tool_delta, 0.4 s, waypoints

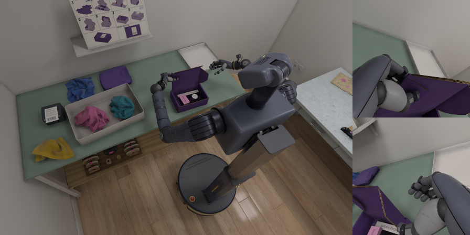R 332 994 1036, -80 48 -37, -39 5 92, 58, tips 15 10 124, 21 83 125, 4 83 125, -13 83 122, -28 86 109. L 64 1004 955, 88 34 34, 39 -8 -92, 3, tips 15 -39 123, 21 -56 125, 4 -56 124, -12 -57 121, -27 -57 109. Base. Camera 2001, 5 85 53, 100 -6 0

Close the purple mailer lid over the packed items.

R509533539502517505504t500499500i500501500m500502500r500502500l500502500 L499500500500500500498t504475488i499515494m500509495r500504499l500500500 B500500500
